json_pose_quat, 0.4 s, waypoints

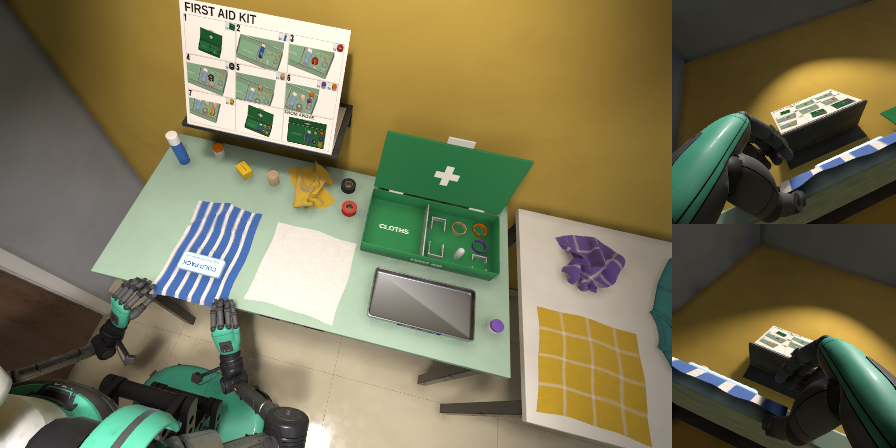R 388 -107 10, 90 42 -11, 10 4 99, 37, tips 16 16 125, 21 68 125, 4 68 125, -12 67 122, -28 90 109. L 386 109 10, 91 -41 -10, -9 4 -99, 37, tips 15 -15 125, 21 -66 126, 4 -69 125, -13 -68 122, -27 -73 109. Base. Camera 195 -456 1019, 48 7 -87, 23 -97 5
{"right": {"position": [0.388, -0.107, 0.010], "rotation": [0.355, 0.403, 0.626, 0.565], "gripper": 0.037, "thumb": [0.016, 0.016, 0.125], "index": [0.021, 0.068, 0.125], "middle": [0.004, 0.068, 0.125], "ring": [-0.012, 0.067, 0.122], "little": [-0.028, 0.090, 0.109]}, "left": {"position": [0.386, 0.109, 0.010], "rotation": [0.363, -0.401, 0.624, -0.564], "gripper": 0.037, "thumb": [0.015, -0.015, 0.125], "index": [0.021, -0.066, 0.126], "middle": [0.004, -0.069, 0.125], "ring": [-0.013, -0.068, 0.122], "little": [-0.027, -0.073, 0.109]}, "base": [0.000, 0.000, 0.000]}

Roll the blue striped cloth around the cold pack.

{"right": {"rotation": [0.356, 0.404, 0.629, 0.561], "gripper": 0.029, "thumb": [0.015, 0.017, 0.125], "index": [0.021, 0.060, 0.126], "middle": [0.004, 0.060, 0.125], "ring": [-0.012, 0.058, 0.122]}, "left": {"position": [0.385, 0.109, 0.009], "rotation": [0.363, -0.399, 0.628, -0.561], "gripper": 0.029, "index": [0.021, -0.057, 0.126], "middle": [0.004, -0.060, 0.125], "ring": [-0.013, -0.060, 0.122], "little": [-0.027, -0.065, 0.109]}}
